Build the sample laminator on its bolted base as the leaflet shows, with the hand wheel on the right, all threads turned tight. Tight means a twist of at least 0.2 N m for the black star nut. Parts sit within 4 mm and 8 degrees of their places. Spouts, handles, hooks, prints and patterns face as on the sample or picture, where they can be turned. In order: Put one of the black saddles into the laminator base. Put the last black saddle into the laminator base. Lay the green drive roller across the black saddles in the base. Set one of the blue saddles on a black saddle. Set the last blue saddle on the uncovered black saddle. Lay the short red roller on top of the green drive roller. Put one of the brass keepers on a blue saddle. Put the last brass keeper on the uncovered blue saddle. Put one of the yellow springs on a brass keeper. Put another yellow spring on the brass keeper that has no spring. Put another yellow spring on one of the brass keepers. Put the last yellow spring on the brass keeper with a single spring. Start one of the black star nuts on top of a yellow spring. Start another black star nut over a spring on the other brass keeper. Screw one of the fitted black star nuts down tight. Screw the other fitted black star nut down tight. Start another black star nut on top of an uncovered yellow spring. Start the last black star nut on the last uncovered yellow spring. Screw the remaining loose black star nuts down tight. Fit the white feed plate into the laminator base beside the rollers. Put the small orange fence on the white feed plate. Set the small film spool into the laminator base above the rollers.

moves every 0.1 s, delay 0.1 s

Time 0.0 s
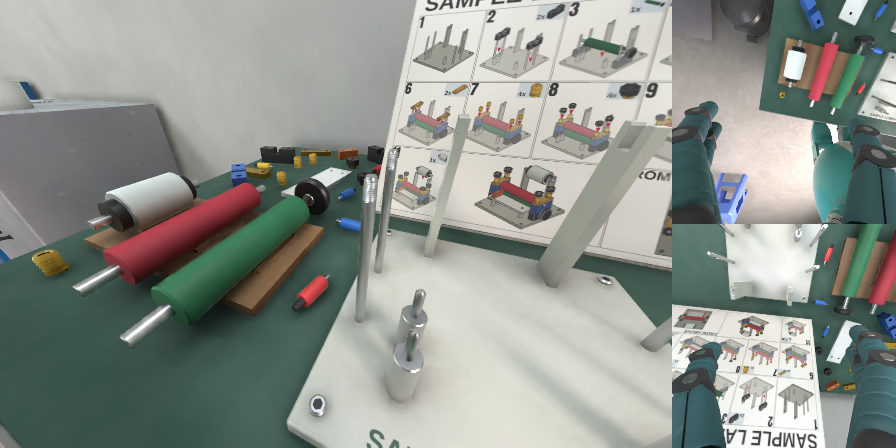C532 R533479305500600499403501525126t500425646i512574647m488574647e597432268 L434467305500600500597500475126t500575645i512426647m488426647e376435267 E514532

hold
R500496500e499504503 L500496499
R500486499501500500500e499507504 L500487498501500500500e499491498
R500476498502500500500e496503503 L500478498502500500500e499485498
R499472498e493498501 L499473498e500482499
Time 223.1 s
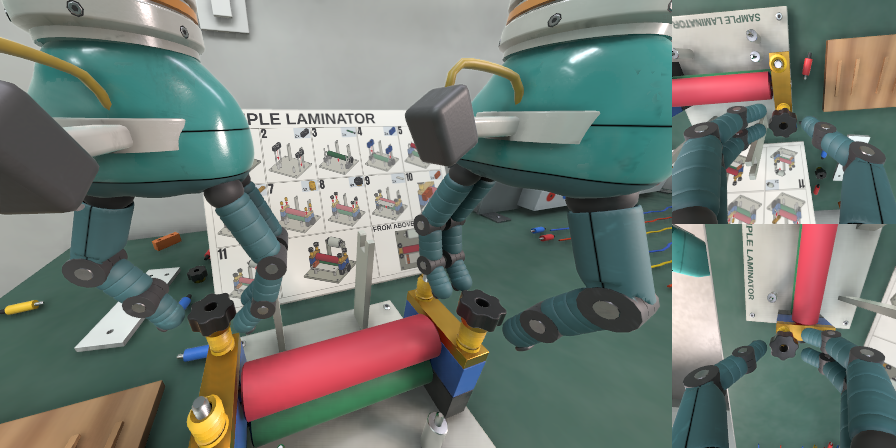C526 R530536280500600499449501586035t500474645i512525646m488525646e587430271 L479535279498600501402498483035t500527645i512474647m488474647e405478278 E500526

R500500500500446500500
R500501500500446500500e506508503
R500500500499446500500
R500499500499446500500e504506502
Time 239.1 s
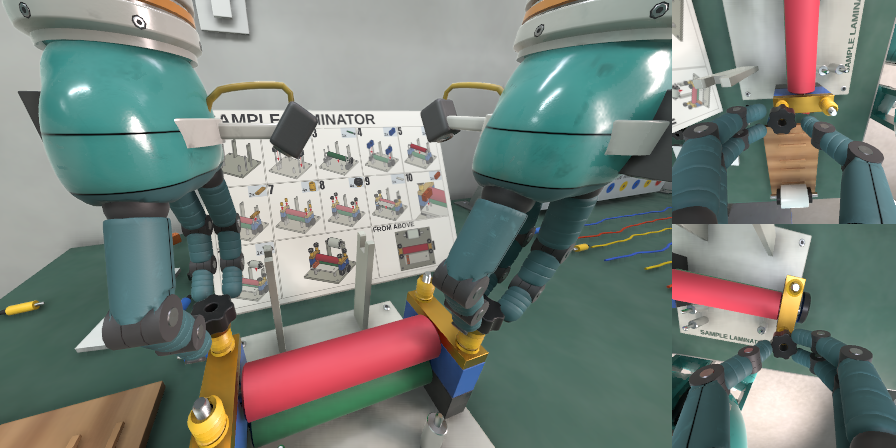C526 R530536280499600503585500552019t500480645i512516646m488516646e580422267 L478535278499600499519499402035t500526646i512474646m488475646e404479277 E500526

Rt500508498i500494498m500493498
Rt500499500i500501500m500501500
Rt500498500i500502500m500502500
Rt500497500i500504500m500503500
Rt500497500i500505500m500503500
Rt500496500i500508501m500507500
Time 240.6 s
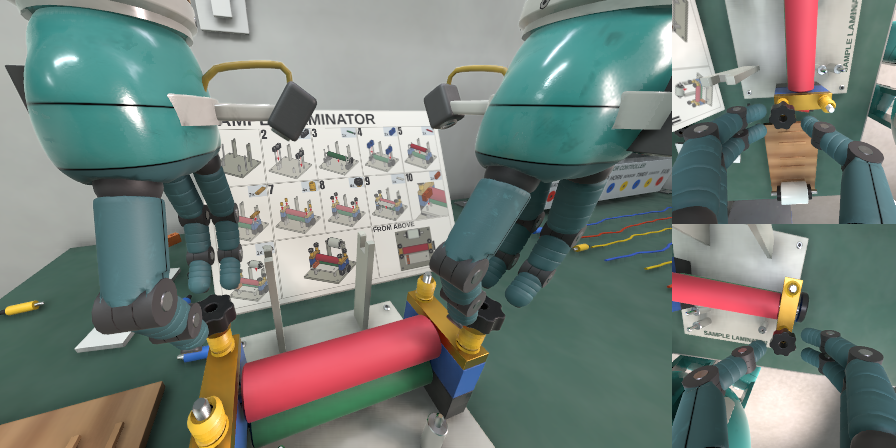C526 R530533280498600503586500551035t500473645i512525647m488525647e581421266 L478532279499600498520499402035t500526646i512474646m488475646e404478277 E500526

R510478502500485500500 L488483510500484501500
R516481503500478500500 L481490515499476502500
R521488505500470500500 L475499520499468502500
R525493506500465499500e532510489 L472506523499463502500
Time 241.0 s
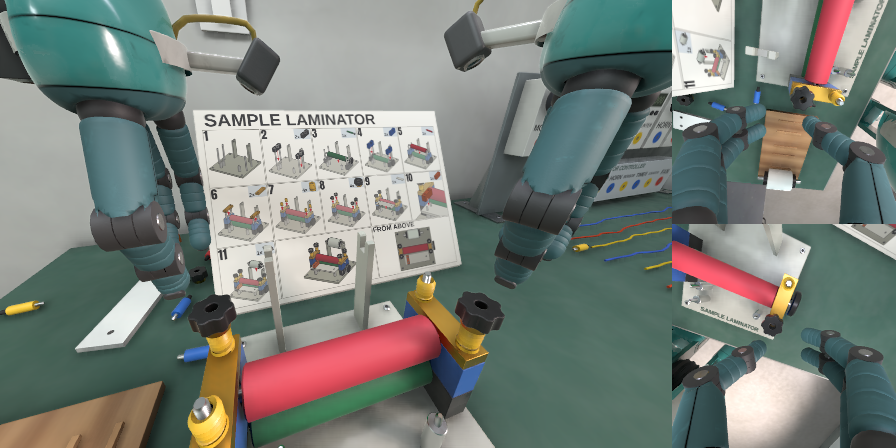C526 R535524281497600502570500572035t500473645i512525647m488525647e591420261 L472526284498600498547499412037t500528646i512474646m488474646e400473275 E500526

R527496506500462499500e529510488 L470510524499461502500
R527496506500462499500e529511487 L470509524499461501500
R527495506500462499500e525511487 L470508524499461501500
R527497506500461499500 L470510523498461502500
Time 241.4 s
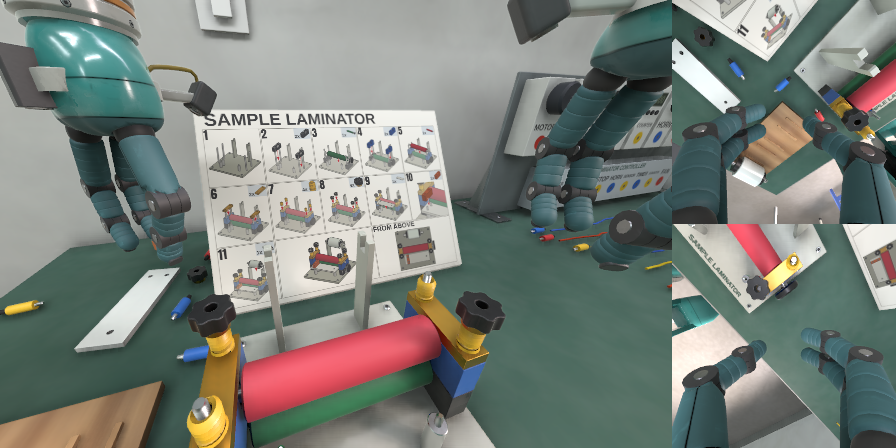C526 R547522283497600501521500598035t500473645i512525647m488525647e605425255 L459529294499600495588499453037t500528646i512474646m488474646e392473269 E500526

R527497506500461499500 L469510523498461501500
R527496506501462499500 L470510524499462501500
R526495506501462499500e518508485 L470509524499462501500
R526496506500461499500e516508486 L470509524499461500500
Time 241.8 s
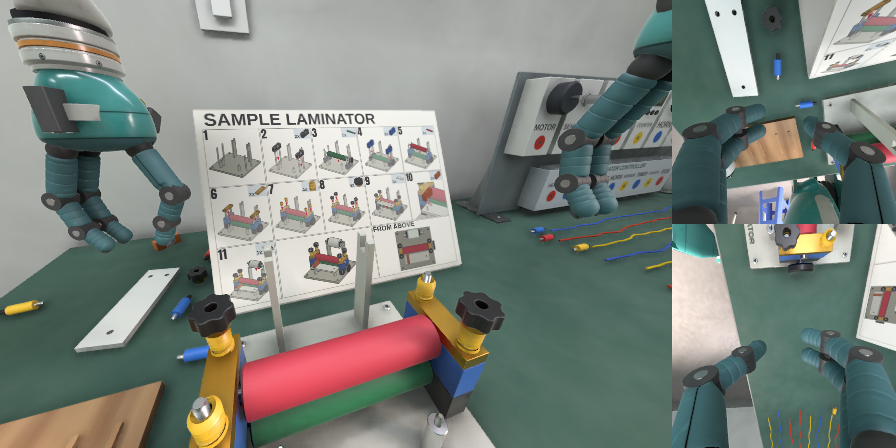C526 R558520286498600500465500594035t500473645i512525647m488525647e615430249 L446533305502600492600499509037t500528646i512474646m488474646e386475265 E500526

R526496506500461499500e514509487 L471510524499461500500
R527497506500462499500e515510486 L476511523498461500500
R527496506501462499500e514508485 L486513523499461500500
R527497505501461499500e513508486 L496519523499461499500
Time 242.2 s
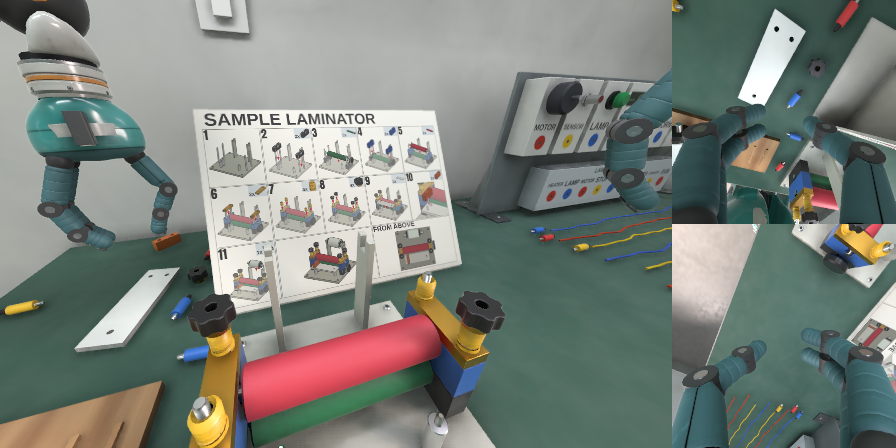C526 R570519288499600499419500559035t500473645i512525647m488525647e622434243 L435538315508599491577500564037t500528646i512473646m488474646e384476262 E500526

R527496506501461499500e512508487 L506521523499461499500
R527496506500461499500e510507487 L514522523500462499500
R527496506500462500500 L517521521500466499500
R527496505500462500500 L515519517500470499500
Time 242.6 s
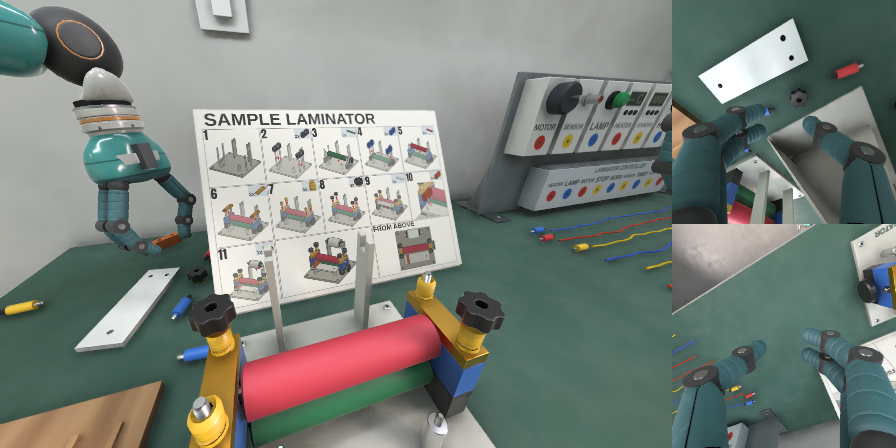C526 R582517290500600499400500505035t500473645i512525647m488525647e627438236 L439547325513599496530500595037t500528646i512473646m488474646e388481266 E500526

R527496505501461499500 L510513512500479499500
R526496506501462499500 L506508507500487499500e505501504
R523497505500466499500 L502504503501494500500
R519497504500471500500
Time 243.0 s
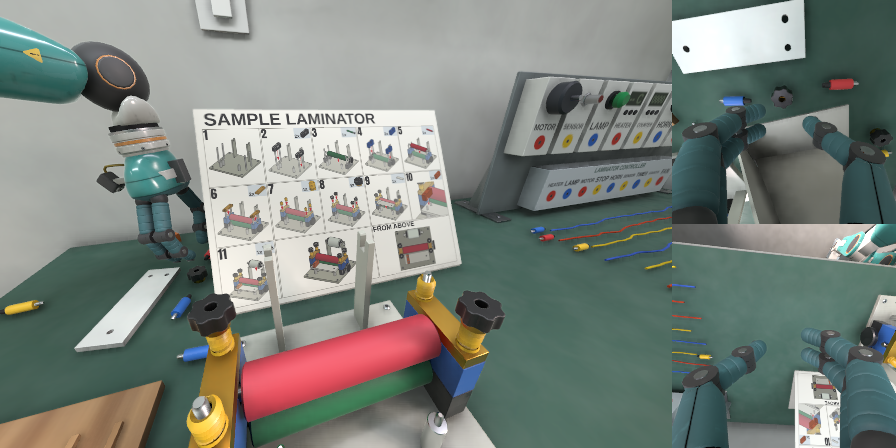C526 R594515293500600500412500452035t500473645i512525647m488525647e631441231 L443552330515599499502500600037t500528646i512473646m488474646e392485269 E500526

R514498503500480500500 L500500500500500500500
R508499502501488500500
R503499501501494500500
hold
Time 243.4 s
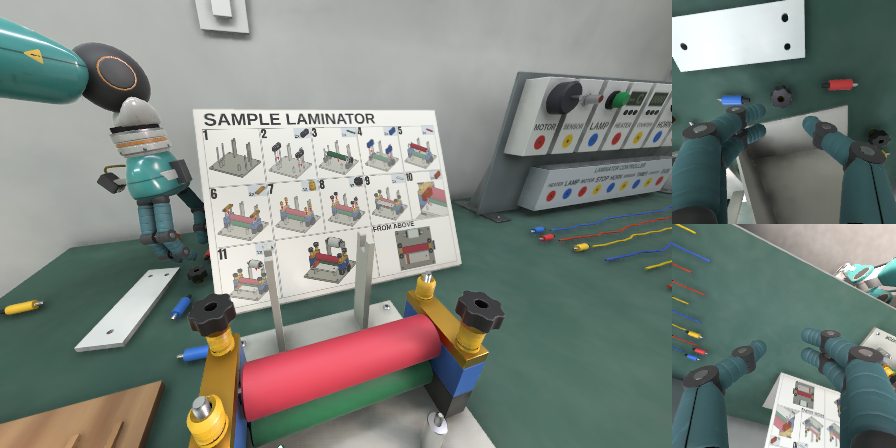C526 R599514294500600500428500430035t500473645i512525647m488525647e632443229 L443552330515599500502500600037t500528646i512473646m488474646e392484269 E500526

R500500500
hold
L500501500
L499508499
L498516498500501500500
L498524498500502500500
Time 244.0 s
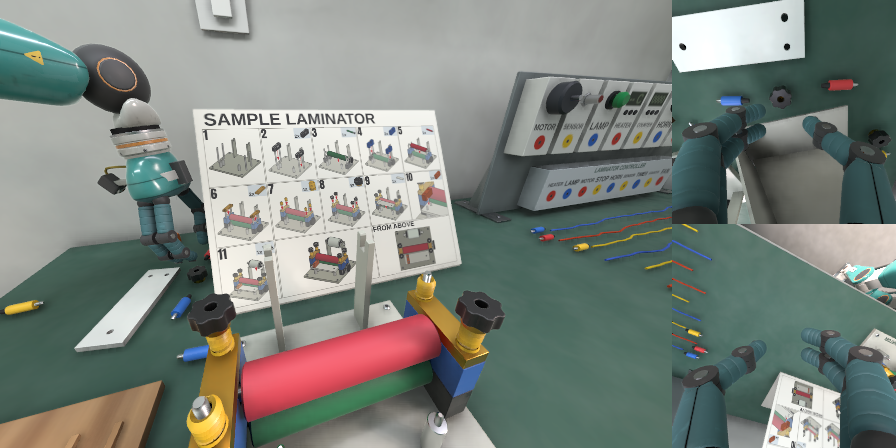C526 R599514294500600500429500430035t500473645i512525647m488525647e633443228 L443553330515599500502500600037t500528646i512473646m488474646e392485269 E500526

L498526499t500495500i500504500m500504500
L499521499i500505500
L499512500t500495500m500504500
L500505500t500495500i500505500m500504500
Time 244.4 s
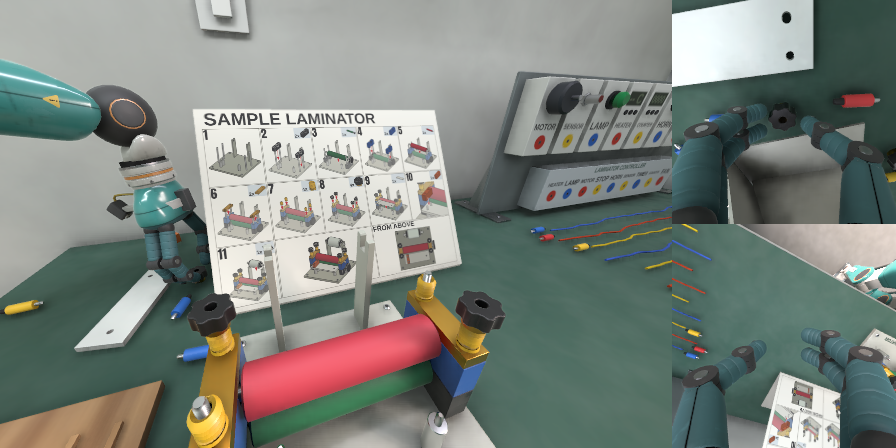C526 R599514294500600500429500430035t500473645i512525647m488525647e633443228 L442563329515599499503500600032t500525646i512476646m488476646e393490269 E500526

L500503500t500495500i500505500m500504500
Lt500495500i500505500m500504500
Lt500499500i500499500m500504500
Li500499500m500504501
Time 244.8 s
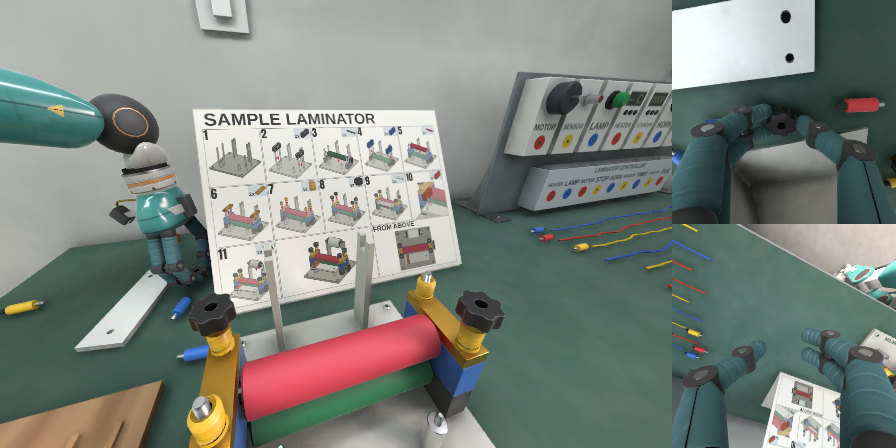C526 R599514294500600500429500430035t500473645i512525647m488525647e633443228 L442565330515599500503500600023t500520646i512479647m488480646e393491269 E500526

Lt500494498i500505499m500503499
R500500499t500499500i500502500m500502500 L500500499t500487495i500511497m500507497
R500498495500504500500 L498496497500498500500t500481492i500515495m500512495
R500495489500508500500 L494491494500496501500t500484494i500513496m500510496
R500492481500512500500 L488482488500492502500
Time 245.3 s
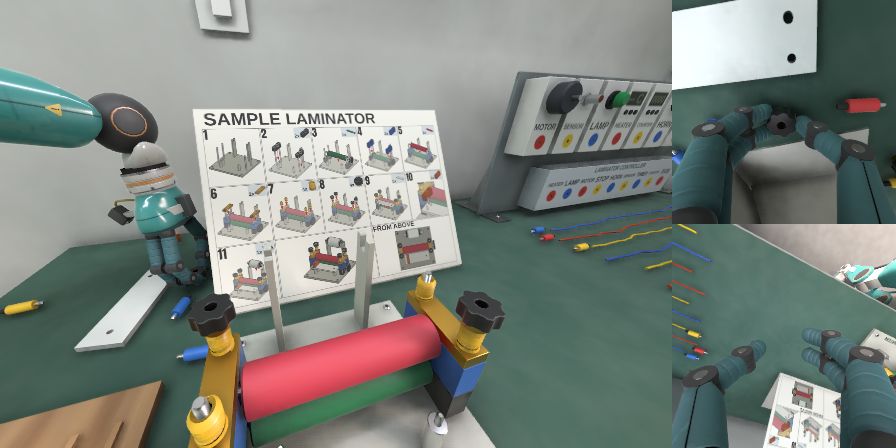C526 R599514293500600500427500431037t500473645i512526647m488526647e633443227 L442564329515599500502500600020t500519645i512480647m488482646e393490268 E500526

R500491477500515500500 L482474483500488502500
R500492480500514500500 L477466478500485502500
R500495485499511500500 L474463475499483503500
R500497492 L473461474499482503500t500485494i500514495m500511496
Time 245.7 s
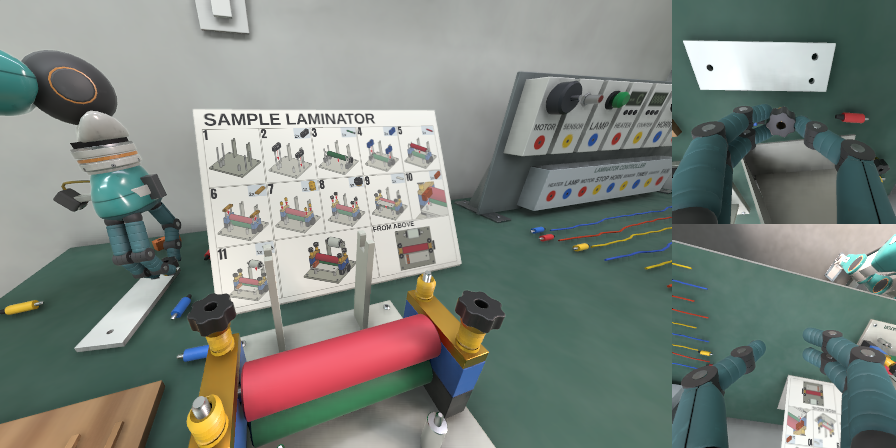C526 R599511285500600501415500447038t500472645i512527647m488527647e635445220 L434554322512599502486500599020t500518645i512480647m488482646e384483261 E500526

L473461474499482503500t500483493i500516495m500512496
R500500500500500500500 L473461474498482503500t500481492i500517494m500514495
L473461474498482503500t500480491i500518493m500515494
L473461474498482503500
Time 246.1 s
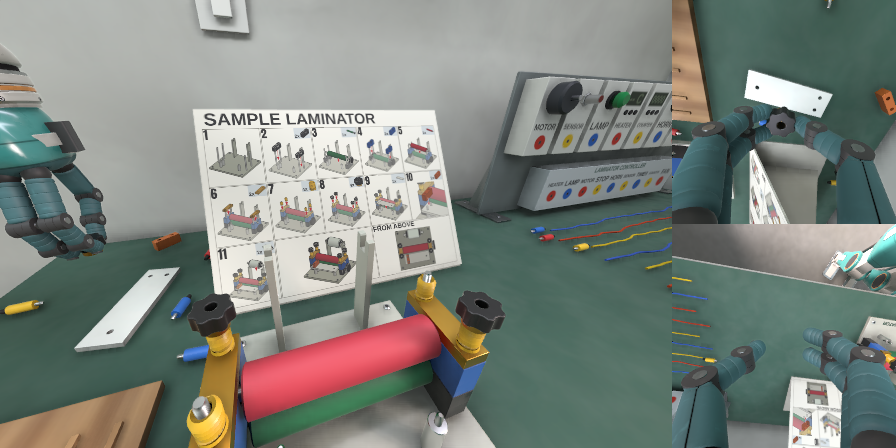C526 R599510283500600500413500451038t500472645i512527647m488527647e636446218 L422537310506600503460499591020t500518645i512480647m488482646e374471249 E500526

L474462474497483503500
L476466477497484502500
L480471481498486502500
L486480486498491501500t500482493i500516495m500512496
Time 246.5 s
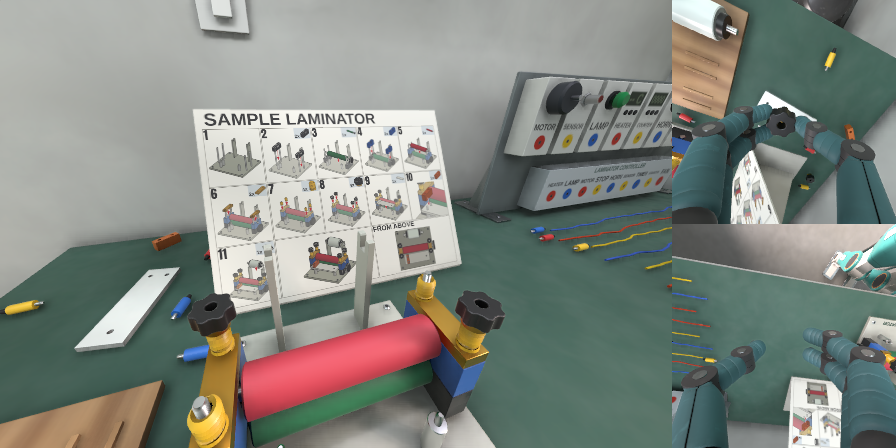C526 R599510283500600500413500451038t500472645i512527647m488527647e636446218 L411521299501600502437500578019t500518645i512481646m488483646e368460236 E500526

L491488492499495501500t500486495i500513496m500509497
L496494497
L499498499499499500500
hold
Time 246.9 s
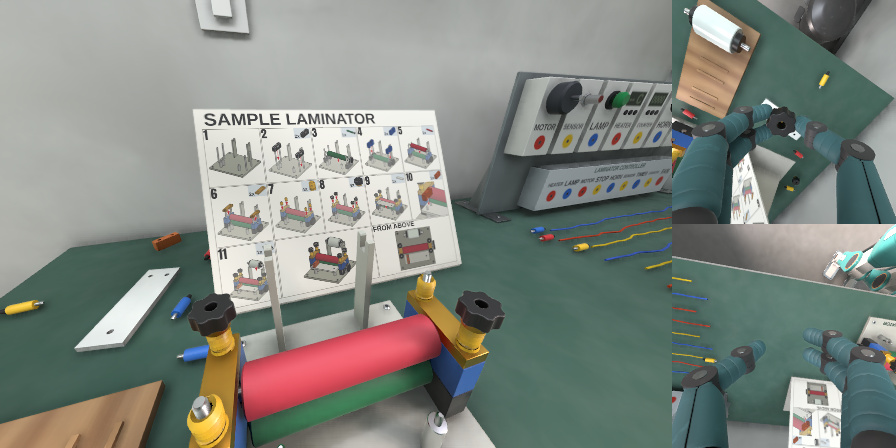C526 R599510283500600500413500451038t500472645i512527647m488527647e636446218 L406514295500600501430499571020t500518645i512480647m488482646e367457231 E500526

hold
hold
B500500505
B500501514
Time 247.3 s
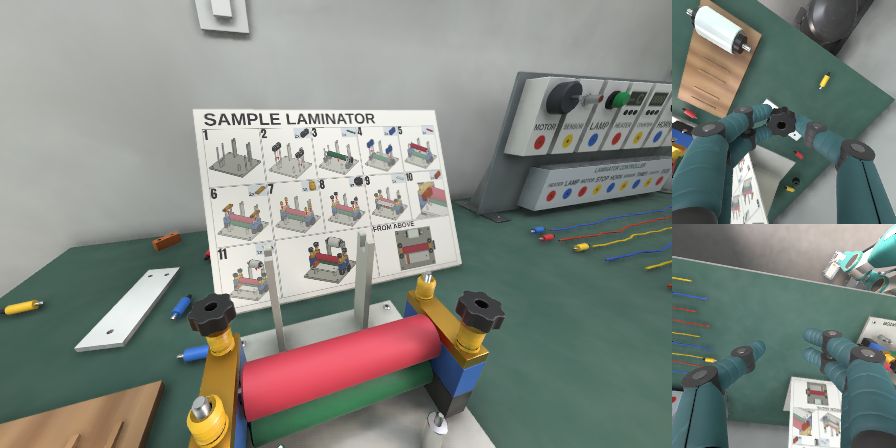C526 R599510283500600500413500451038t500472645i512527647m488527647e636446218 L406514295500600500430500571020t500518645i512480647m488482646e367457231 E500526

B500502525
B500503535
B501503544
R500500500 B501504552
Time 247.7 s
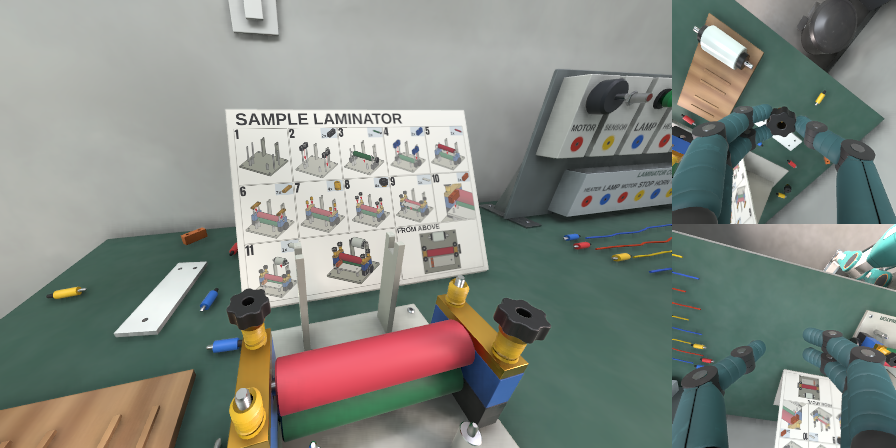C526 R599510283500600500413500451038t500472645i512527647m488527647e636446216 L406514295500600500430500571020t500518645i512480647m488482646e368457234 E500526

B501505560
B500505566
B500505572
B500506575
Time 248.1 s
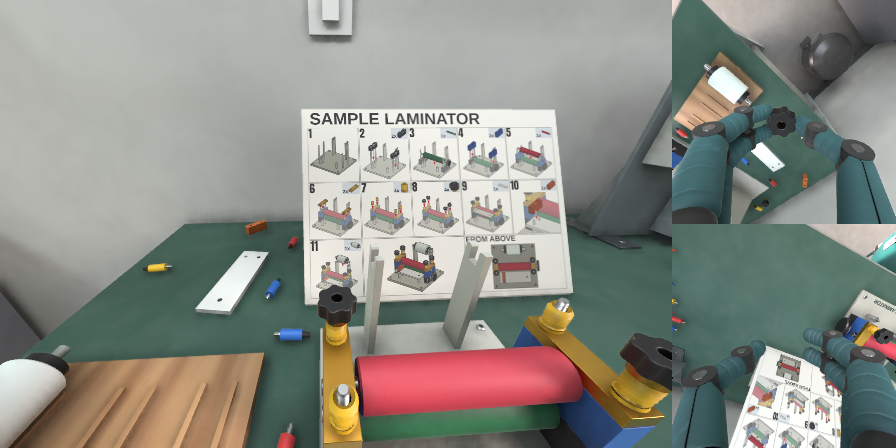C526 R599510283500600500413500451038t500472645i512527647m488527647e637445214 L406514295500600500430500571020t500518645i512480647m488482646e368457235 E500526

B501506578
B501506580
B500506580
B500507579
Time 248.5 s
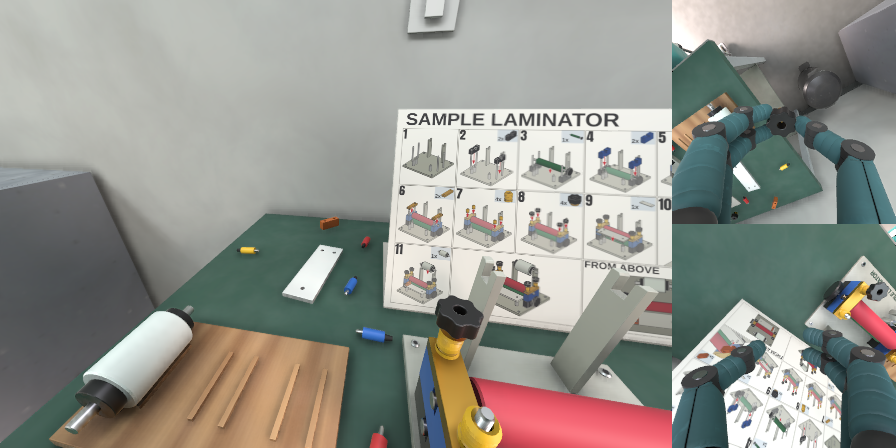C526 R599510283500600500413500451038t500472645i512527647m488527647e637445214 L406514295500600500430500571020t500518645i512480647m488482646e369457235 E500526

B500506576
B501505572
B501505567
B501505561
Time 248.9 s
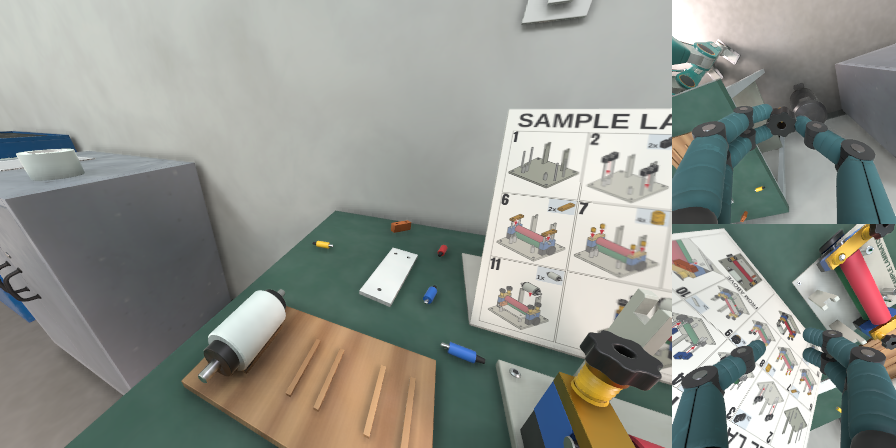C526 R599510283500600500413500451038t500472645i512527647m488527647e637445215 L406514295500600500430500571020t500518645i512480647m488482646e368457235 E500526

R500500500 B500504554
B500504545
B500503536
B500502527
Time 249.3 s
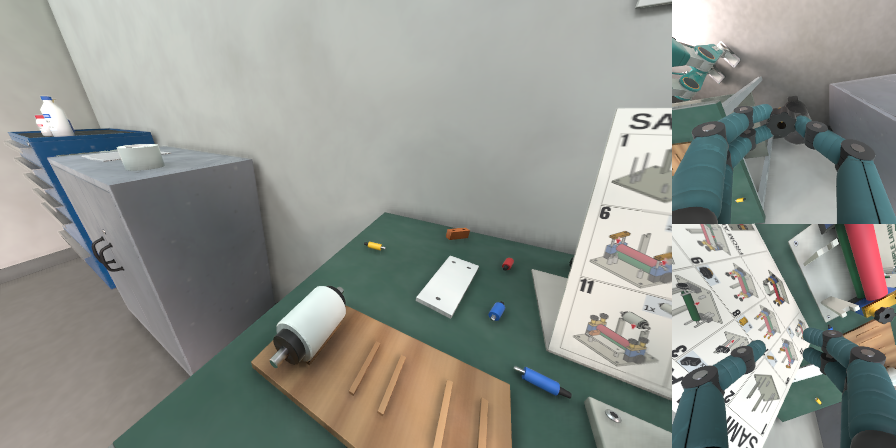C526 R599510283500600500413500451038t500472645i512527647m488527647e636445217 L406514295500600500430500571020t500518645i512480647m488482646e368457233 E500526

B500501517
hold
hold
hold
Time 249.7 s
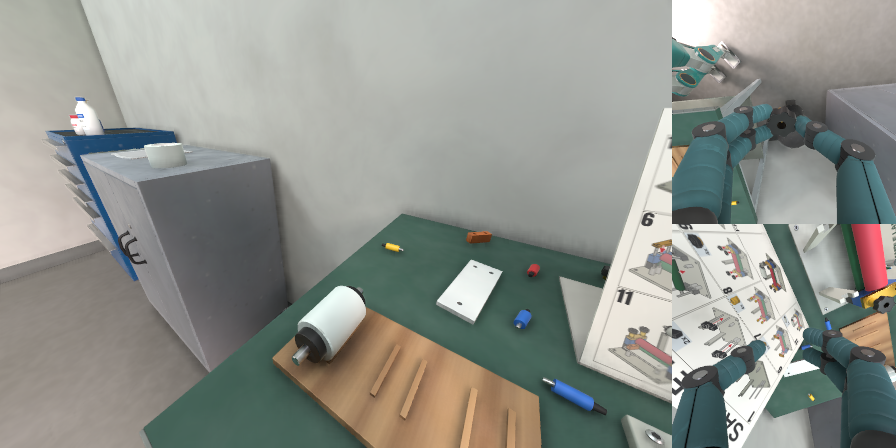C526 R599510283500600500413500451038t500472645i512527647m488527647e636445218 L406514295500600500430500571020t500518645i512480647m488482646e367457231 E500526

hold
hold
R500495500
R500489500
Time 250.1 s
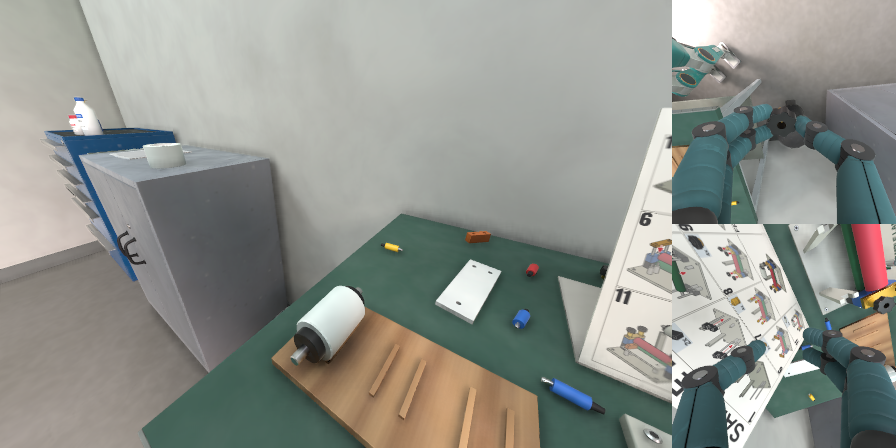C526 R599510283500600500413500451038t500472645i512527647m488527647e636446218 L406514295500600500430500571020t500518645i512480647m488482646e367457231 E500526

R502480503
R505474508
R511470517
R516470527
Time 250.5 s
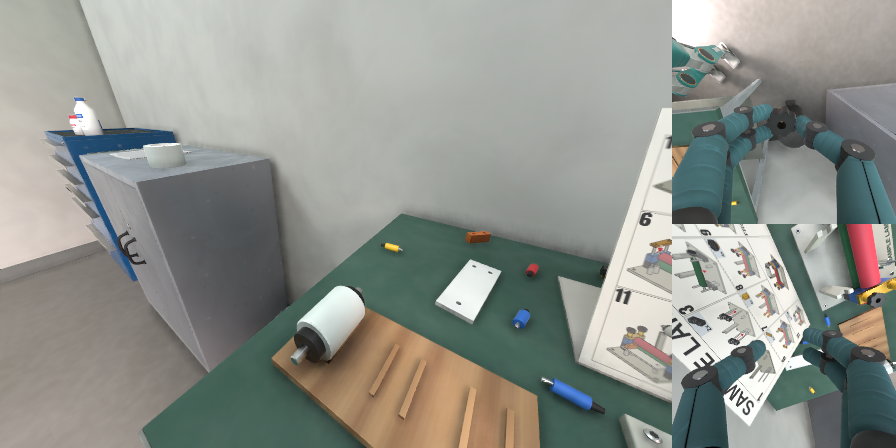C526 R601501285500600500413500451038t500472645i512527647m488527647e635444219 L406514295500600500430500571020t500518645i512480647m488482646e367457231 E500526

R521474535
R525480540
R526490542
R526499542e485493530
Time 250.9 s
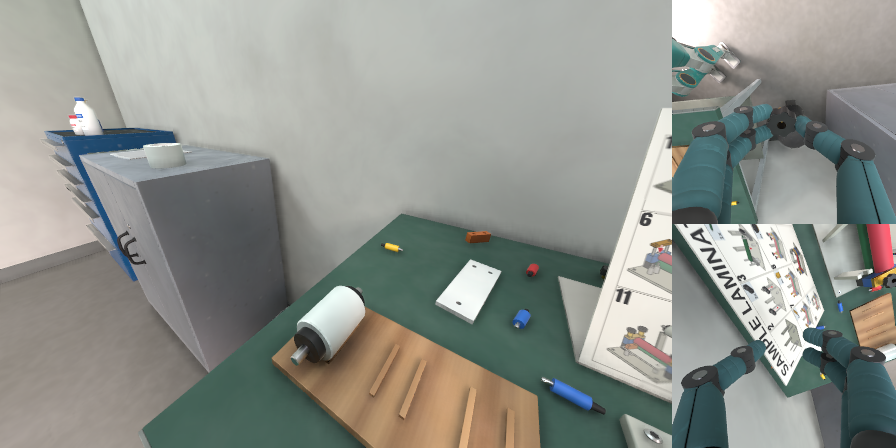C526 R610490301499600500413499451038t500472645i512527647m488527647e632440228 L406514295500600500430500571020t500518645i512480647m488482646e367457231 E500526

R526510542501499499500e484496531
R526519541e485503533
R523528536e487509531 Lt500486495i500514495
R519532530e489513529
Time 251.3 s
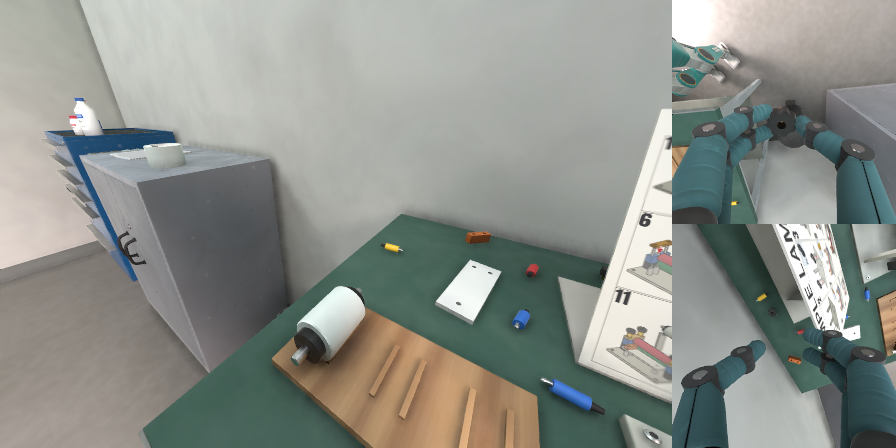C526 R621496318500600499413499451038t500472645i512527647m488527647e625439242 L406515295500600499430500571020t500518645i512480647m488482646e367457231 E500526

R513535521e493513519
R508540512501500500500
R504544504
R501544501
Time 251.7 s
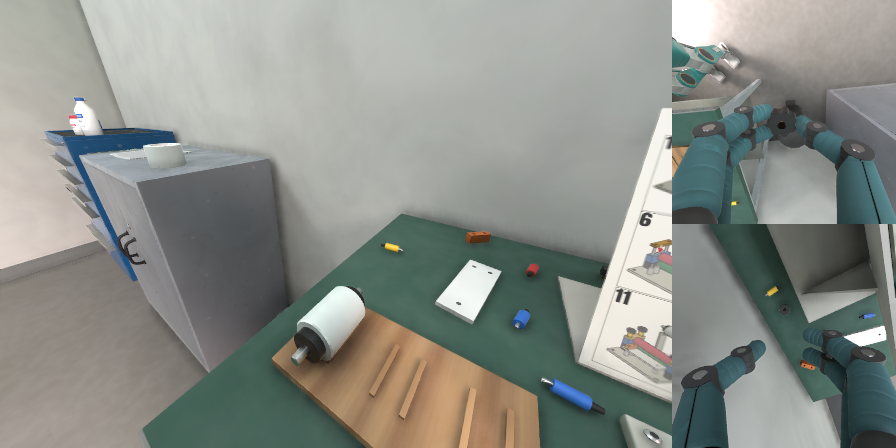C526 R627512326500600500413500450038t500472645i512527647m488527647e622445252 L406515295500600500430500571020t500519645i512481647m488482646e367457231 E500526

R500545500
R500545500e500514507
R500545501e498514508
R500543501
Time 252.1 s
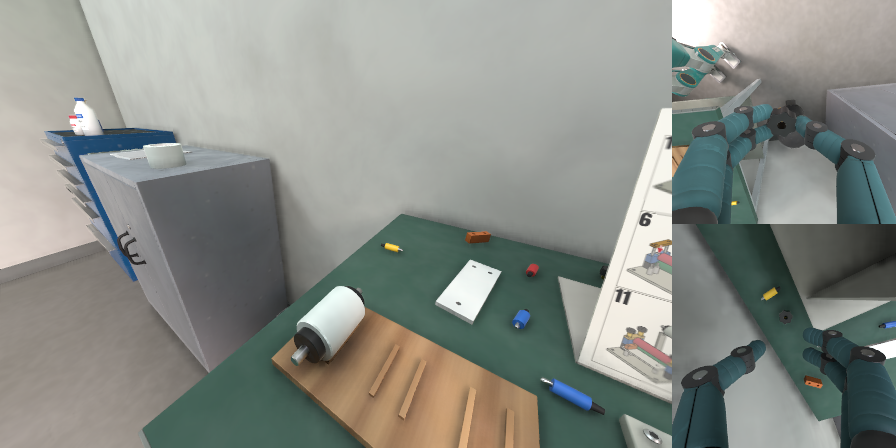C526 R627531326500600500413500450038t500472645i512527647m488527647e623452254 L406515295500600500430500571020t500519645i512481647m488482646e367457231 E500526

R500541499
R500533500
R500523500
R499514500
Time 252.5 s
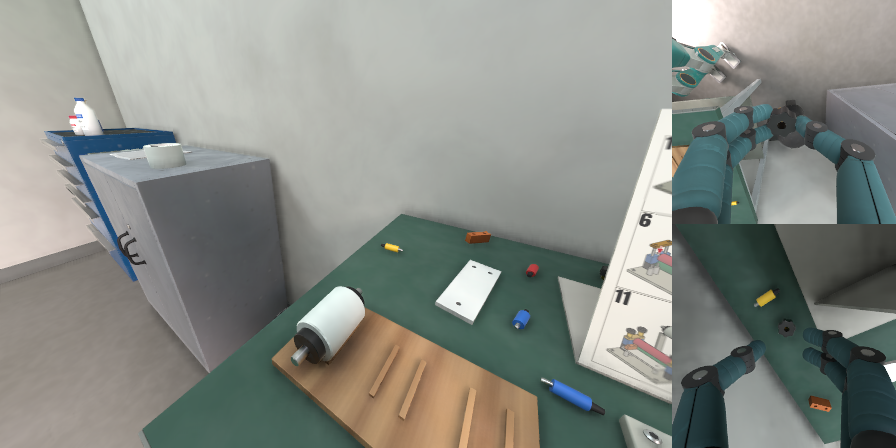C526 R627548326500600500413500450038t500472645i512527647m488527647e622460257 L406515295500600500430500571020t500519645i512481647m488482646e367457231 E500526

R500506500
R500502500
hold
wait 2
Re496493504
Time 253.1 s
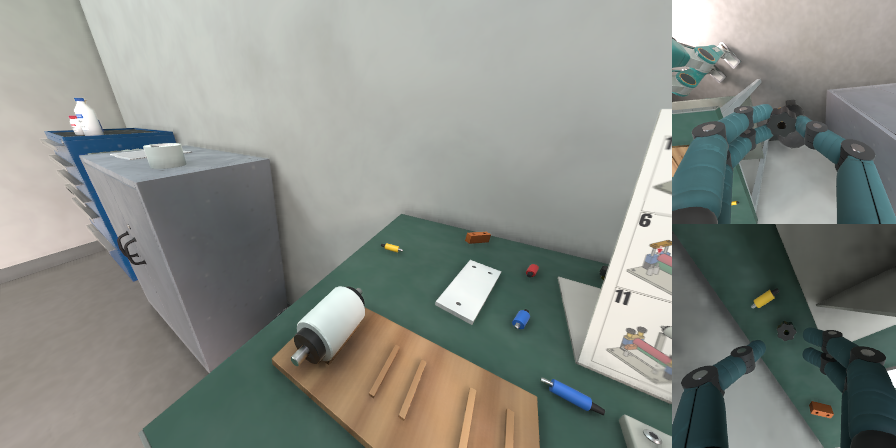C526 R627550326500600500413500450038t500472645i512527647m488527647e622462258 L406515295500600500430500571020t500519645i512481647m488482646e367457231 E500526

Re492488507
Re491488507
Re491489507
Re491490508
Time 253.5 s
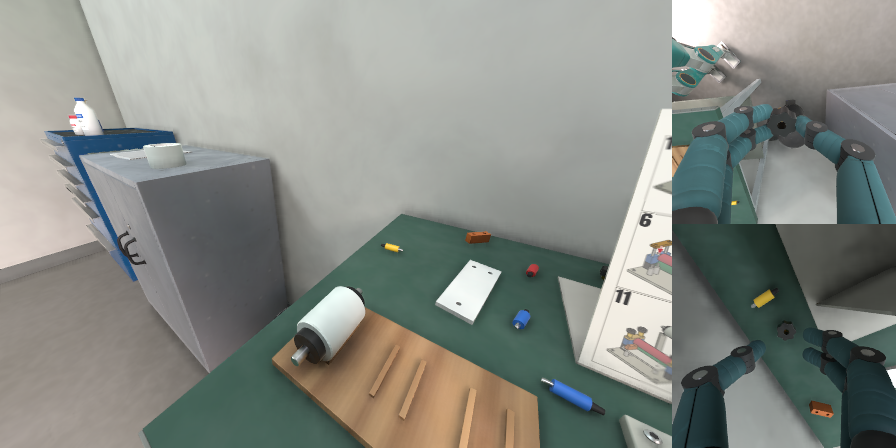C526 R626550326500600500413500450038t500472645i512527647m488527647e619458260 L406515295500600500430500571020t500519645i512481647m488482646e367457231 E500526

Re489489509
R500500500e489490508
R500499500500500500500e489491508
Re490494507
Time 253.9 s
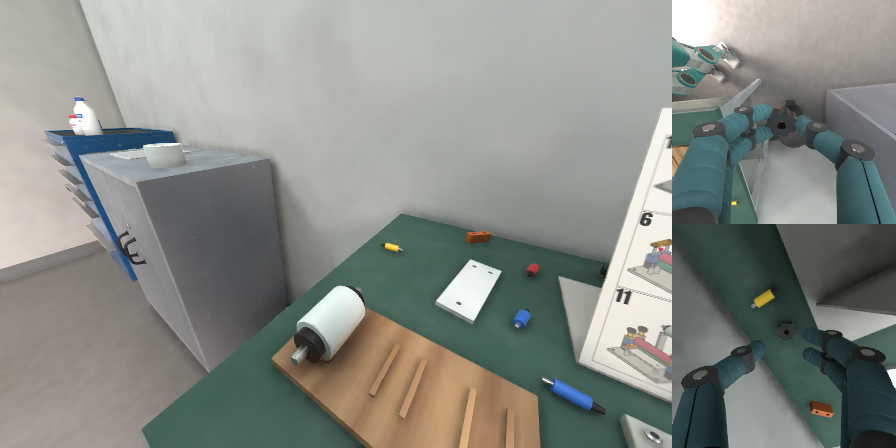C526 R627550326500600500413500450038t500472645i512527647m488527647e615453263 L406514295500600500430500571020t500519645i512481647m488482646e367457231 E500526

hold
hold
hold
hold
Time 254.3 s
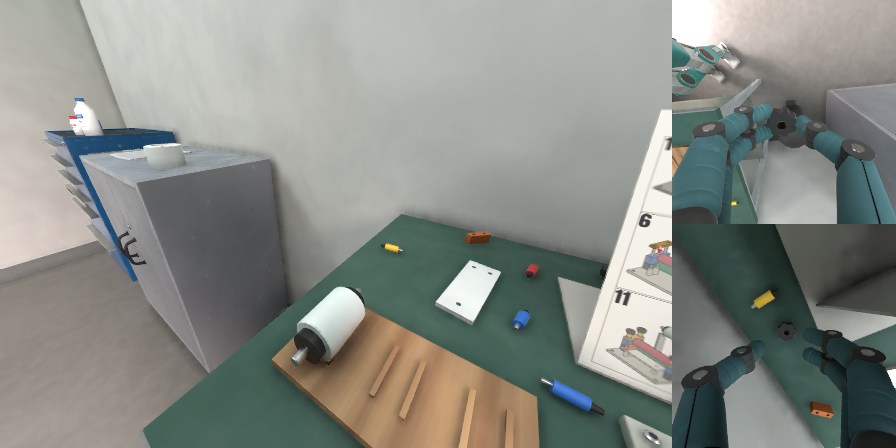C526 R627550326500600500413500450038t500472645i512527647m488527647e612452264 L406515295500600500430500571020t500519645i512481647m488482646e367457231 E500526

hold
R498506502
R497513504500499500500
R497521504500498500500e502519505
R497525504e505524503
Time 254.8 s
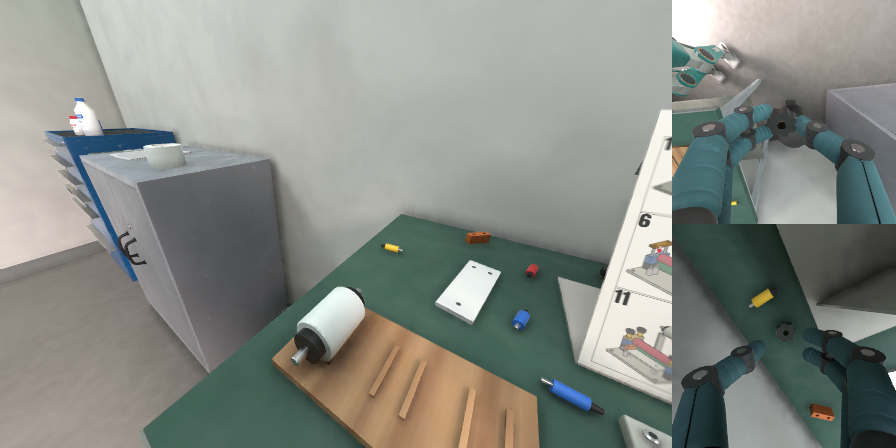C526 R626553327500600500413500450038t500472645i512527647m488527647e612454266 L406515295500600500430500571020t500519645i512481647m488482646e367457231 E500526

R499526502e504524503
R499521502t500504500i500495500m500496500e503520502
R499515500m500495500e503514500
R500509500t500504500i500495500m500495500e502509500
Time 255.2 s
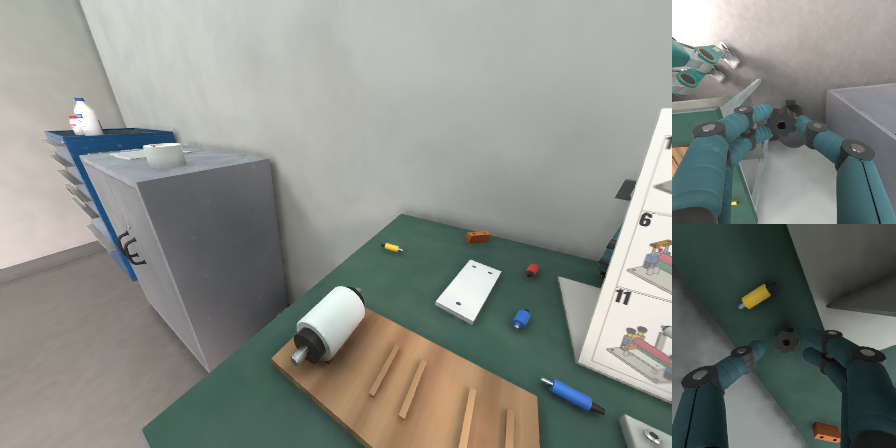C526 R625563328500600500414500449037t500473645i512527647m488527647e613463267 L406515295500600500430500571020t500519645i512481647m488482646e367457231 E500526

R500504500t500504500i500494500m500495500e502505499
Rt500504500i500495500m500495500e503504499
R500501500t500504500i500495500m500495500
Rt500501501i500494500m500495500
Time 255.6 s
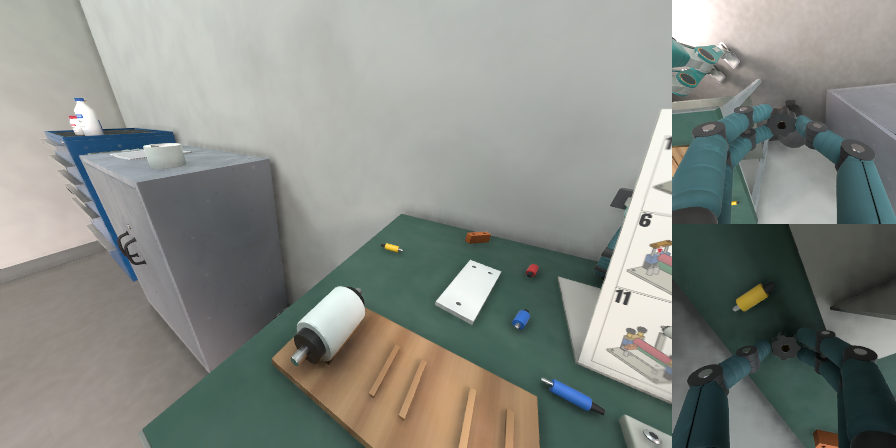C526 R625566328500600500414500449025t500478645i512520647m488521647e614466266 L406515295500600500430500571020t500519645i512481647m488482646e367457231 E500526

Rt500503499i500497499m500497499
Rt500512496i500492497m500492497
R500500500t500520491i500487494m500487494
R500495500t500521491i500485494m500485494
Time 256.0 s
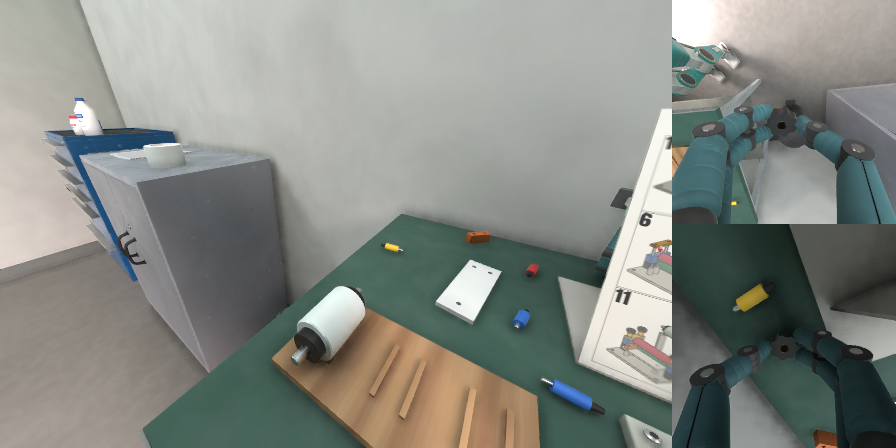C526 R625566328500600500414500449022t500479645i512517647m488518647e615466266 L406515295500600500430500571020t500519645i512481647m488482646e367457231 E500526

R500489500t500521491i500484494m500484494
R500478500e507491493
R500468500t500517493i500486495m500485495e510488489
R500460500i500487495m500486495e510483487
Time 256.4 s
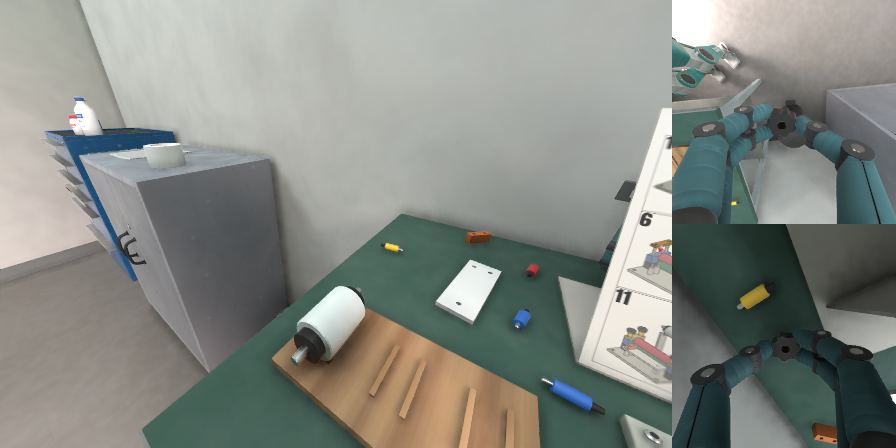C526 R625561328500600500414500449019t500481645i512517646m488518646e616464264 L406515295500600500430500571020t500519645i512481647m488482646e367457231 E500526

R500456500e507480489
R500453500t500514495i500489496m500488496e504478490
R500452500e502477490
R500453499
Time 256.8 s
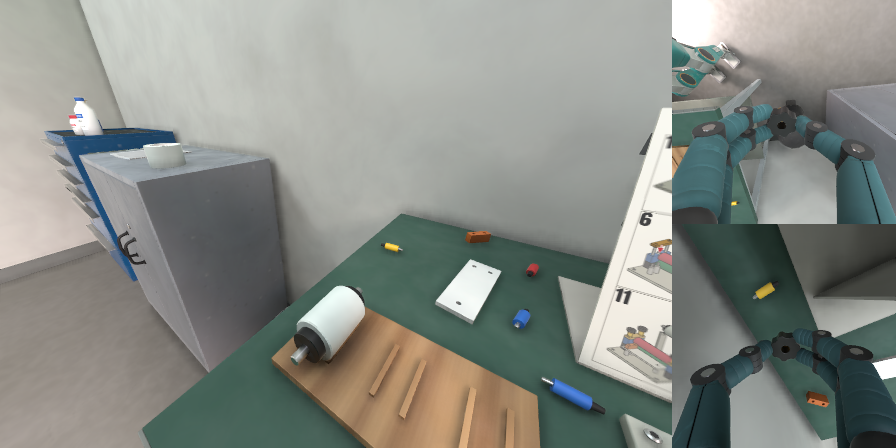C526 R625542328500600500414500449020t500481645i512517646m488518646e619455259 L406515295500600500430500571020t500519645i512481647m488482646e367457231 E500526

R500454499499499500500
R500453500
R500453500
R500454500e495483496
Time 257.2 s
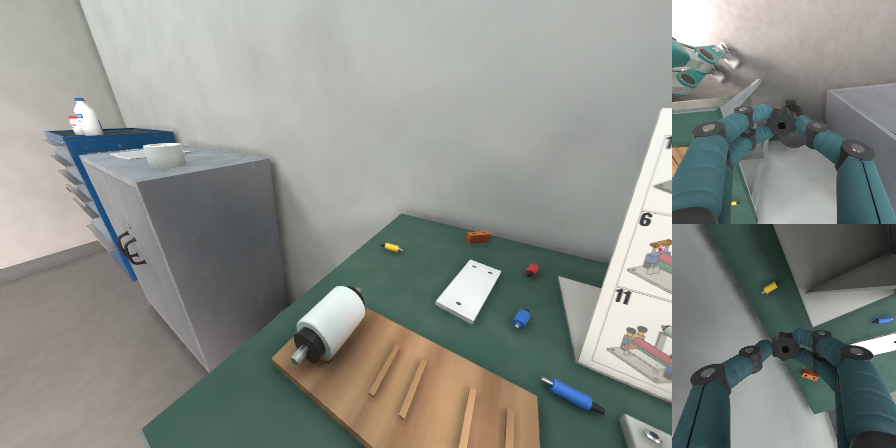C526 R625522328500600500414500448020t500480645i512517646m488518646e620447255 L406515295500600500430500571020t500519645i512481647m488482646e367457231 E500526

R497455500500499500500e493481497
R489459499500496500500
R479466497499493499500
R467470495500489499500
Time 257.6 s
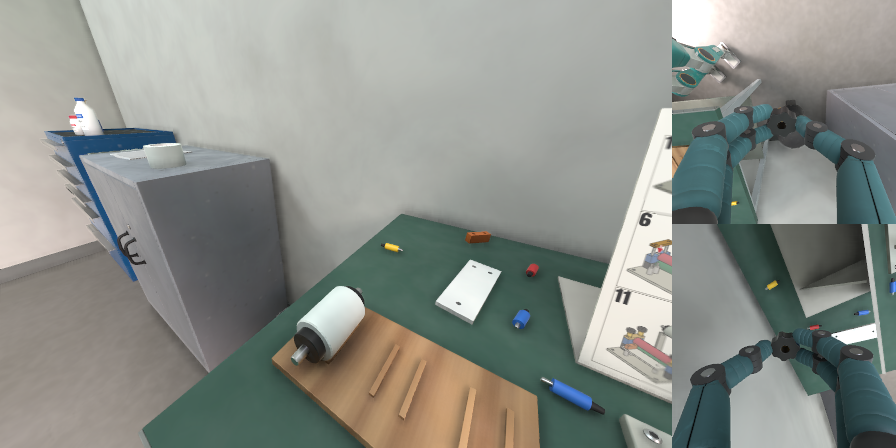C526 R623502328500600500416500446020t500480645i512517646m488518646e618440253 L406515295500600499430500571020t500519645i512481647m488482646e367457232 E500526

R458476494500486500500
R452480493500484500500e493486498
R450481493499483500500e490486500
R449481493499483500500e488487503
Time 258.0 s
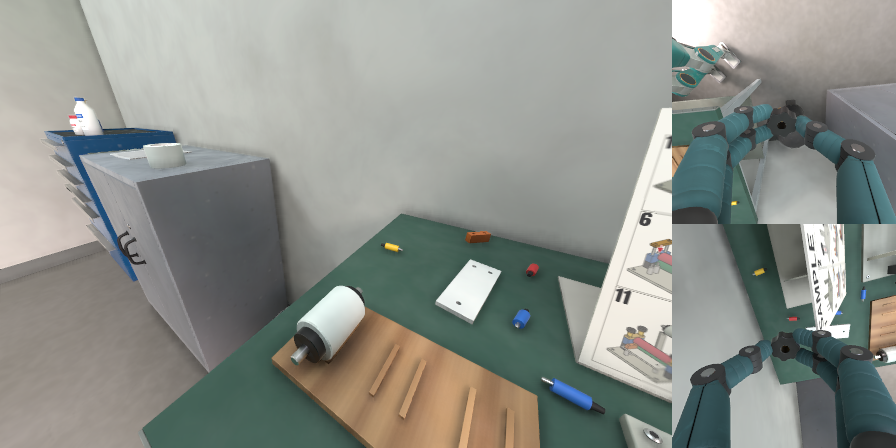C526 R606491325501600500428501431020t500480645i512517646m488518646e616434251 L406514295500600500430500571020t500519645i512481647m488482646e367457231 E500526

R449482493500483501500e487487504
R449483493500483501500
R450485493500483500500
R450493493500483500500
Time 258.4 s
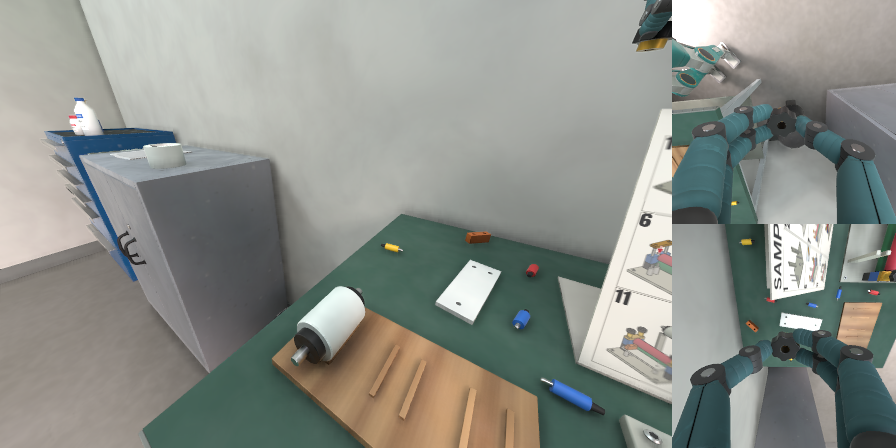C526 R584483322500600500448500414020t500480645i512517646m488518646e610428253 L406515295500600500430500571020t500519645i512481647m488482646e367457231 E500526

R451502493500483500500e484494510
R453513494499483500500e483496511
R454522494499482501500e483500514
R454527494500482501500
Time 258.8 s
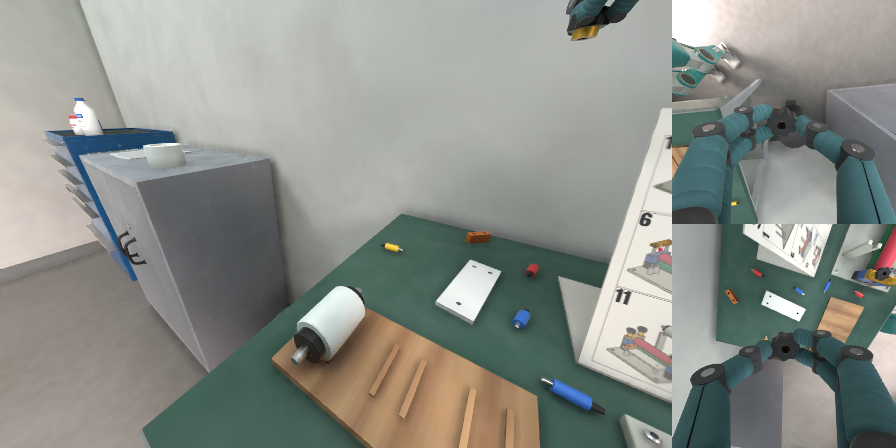C526 R563484320501600500472500404020t500480645i512517646m488518646e603425257 L406515295500600499430500571020t500519645i512481647m488482646e367457231 E500526

R454529494500483500500
R454528494500483500500
R454529494500483501500e476506518
R454529493500483501500e473507518
